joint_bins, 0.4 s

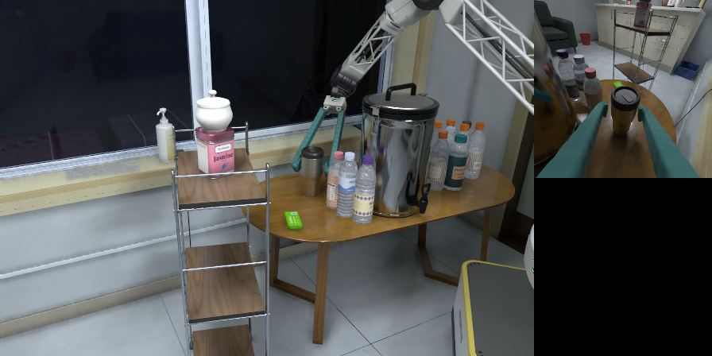R joints 37 52 86 43 77 -143, 876 -265 103, 10 76 -64, 99 -13 0, 100. Torso joints 126. Camera 537 1238 737, 30 -87 -40, -95 -33 0

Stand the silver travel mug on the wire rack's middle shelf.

128 128 128 128 128 128 74 128
